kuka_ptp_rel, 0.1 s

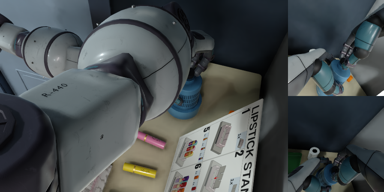R joints 110 30 -119 97 58 -38 59, 748 -4 167, 0 -1 -100, 87 49 -1, 20, tips 22 38 153, 34 79 155, 9 79 154. L joints 28 13 -37 102 -29 -60 122, 745 -1 92, 68 -51 -53, -60 -80 -1, 73, tips 22 -12 153, 34 -105 155, 9 -105 154. Torso joints 539. Base. Camera 565 -497 785, 8 57 -82, 99 -13 0

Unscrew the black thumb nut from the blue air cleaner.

R: PTP_REL {A1 0.66, A2 -0.15, A3 -1.10, A4 -1.04, A5 6.00, A6 3.08, A7 -8.95}
R: GRIP(5.6)
L: GRIP(58.3)
